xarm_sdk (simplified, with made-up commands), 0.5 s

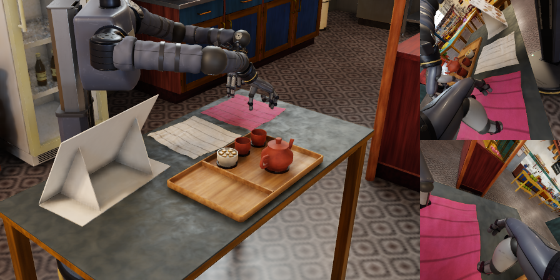R 598 83 878, 0 -1 -100, 96 29 -1, 70, tips 15 4 124, 23 89 126, 6 89 125, -10 40 66, -21 39 59. L 491 239 880, 0 0 -100, 22 98 0, 70, tips 15 -5 125, 23 -90 126, 6 -89 125, -10 -40 66, -21 -39 59. Base. Camera 383 -1800 1710, 1 89 -46, 100 0 0
right.set_servo_cartesian([597.9, 83.3, 877.6, -179.7, 0.5, 107.0])
right.set_gripper_position(616)
right.move_thumb(15.1, 4.3, 124.4)
right.move_index(23.3, 88.8, 125.7)
right.move_middle(6.1, 88.9, 125.3)
right.move_ring(-9.7, 39.9, 66.0)
right.move_little(-20.9, 39.2, 59.1)
left.set_servo_cartesian([490.9, 238.8, 880.0, -179.8, 0.1, 167.3])
left.set_gripper_position(620)
left.move_thumb(15.0, -4.6, 124.7)
left.move_index(23.4, -89.9, 125.9)
left.move_middle(6.0, -89.4, 125.4)
left.move_ring(-10.0, -39.9, 66.4)
left.move_little(-20.9, -38.8, 59.2)
base.move(0.0, 0.0, 0.0)

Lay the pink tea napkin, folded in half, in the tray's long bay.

right.set_servo_cartesian([623.4, 121.5, 869.9, -179.8, 0.2, 127.8])
right.set_gripper_position(619)
right.move_thumb(15.3, 4.0, 124.4)
right.move_index(23.3, 89.1, 125.7)
right.move_middle(6.1, 88.5, 125.5)
right.move_ring(-9.8, 40.0, 66.6)
right.move_little(-20.6, 39.2, 59.2)
left.set_servo_cartesian([465.9, 261.2, 871.6, -179.9, 0.3, 148.2])
left.set_gripper_position(622)
left.move_thumb(15.2, -4.3, 124.7)
left.move_index(23.4, -89.7, 125.9)
left.move_middle(6.0, -89.6, 125.4)
left.move_ring(-10.1, -40.0, 66.6)
left.move_little(-21.3, -38.8, 59.8)
base.move(0.1, 0.0, 0.0)
